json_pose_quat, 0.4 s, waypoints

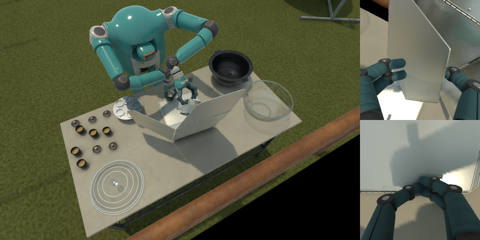R 342 93 20, 17 6 -98, -3 -100 -7, 0, tips 0 -5 142, 12 6 144, -12 5 142. L 607 109 296, 73 15 -66, 39 -89 23, 46, tips 0 32 130, 12 -31 131, -12 -31 131. Base. Camera 1191 -214 1185, -48 21 -85, 41 91 0
{"right": {"position": [0.342, 0.093, 0.020], "rotation": [0.034, -0.996, 0.018, -0.083], "gripper": 0.000, "thumb": [0.000, -0.005, 0.142], "index": [0.012, 0.006, 0.144], "middle": [-0.012, 0.005, 0.142]}, "left": {"position": [0.607, 0.109, 0.296], "rotation": [0.021, 0.882, 0.231, 0.410], "gripper": 0.046, "thumb": [0.000, 0.032, 0.130], "index": [0.012, -0.031, 0.131], "middle": [-0.012, -0.031, 0.131]}, "base": [0.000, 0.000, 0.000]}

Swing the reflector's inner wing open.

{"right": {"position": [0.341, 0.091, 0.012], "rotation": [0.030, -0.996, 0.018, -0.082], "thumb": [0.000, -0.007, 0.143], "middle": [-0.012, 0.009, 0.145]}, "left": {"position": [0.551, 0.181, 0.317], "rotation": [-0.013, 0.922, 0.144, 0.358]}}
